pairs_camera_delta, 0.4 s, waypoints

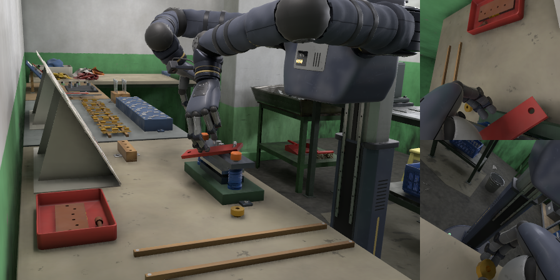R -43 -89 1256, -3 96 28, 94 -7 33, 19, tips 14 29 124, 24 63 126, 6 63 125, -10 43 56, -22 42 51. L -4 2 1039, 29 90 32, 40 -42 81, 46, tips 15 -16 124, 23 -77 125, 6 -78 125, -10 -40 66, -22 -39 59. Base. Camera 352, 3 -97 -23

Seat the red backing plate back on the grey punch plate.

R: position x=+1 y=+0 z=+0 rotation rx=+0.1 ry=+0.0 rz=+0.0 grip=-15 thumb thumb_x=+3 thumb_y=+17 thumb_z=-5 index index_x=-2 index_y=-11 index_z=-3 middle middle_x=+1 middle_y=-7 middle_z=-3 ring ring_x=+0 ring_y=+0 ring_z=+0 little little_x=+1 little_y=-1 little_z=+1 | L: position x=+6 y=+17 z=+5 rotation rx=+0.0 ry=+0.0 rz=+0.0 grip=-1 thumb thumb_x=+0 thumb_y=+0 thumb_z=+0 index index_x=+1 index_y=+0 index_z=+0 ring ring_x=+0 ring_y=+0 ring_z=+0 little little_x=+1 little_y=+1 little_z=+0 | base forward=+0 left=+0 turn_left=+0.0
